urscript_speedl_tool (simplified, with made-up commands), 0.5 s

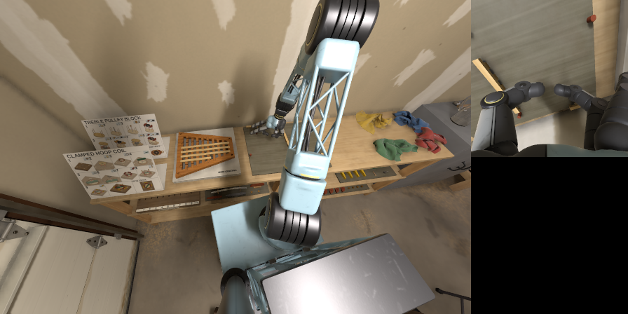R 232 820 698, -11 99 2, -97 -11 24, 15, tips 0 -20 158, 30 124 157, 0 18 160, -30 125 156. Base. Head -16 57. Camera 930, 0 84 54, 100 0 0

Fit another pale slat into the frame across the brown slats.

speedl(in_tool([-0.087, -0.223, 0.018, 0.00, 0.06, -0.63]), a=5)
rq_move(230)
set_thumb([0.000, 0.000, 0.000])
set_index([0.000, 0.000, 0.000])
set_middle([0.000, 0.000, 0.000])
set_ring([0.000, 0.000, 0.000])
set_base([0.000, 0.000, 0.000])
set_head([0.00, 0.00])
